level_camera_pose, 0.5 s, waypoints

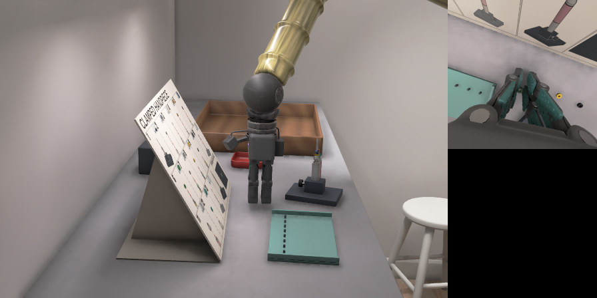R 88 466 1246, 0 100 1, 2 -1 100, 12. Camera 497, 0 28 96, 100 -2 0
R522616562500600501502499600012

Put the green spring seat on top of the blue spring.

R530583566500600501502499600009
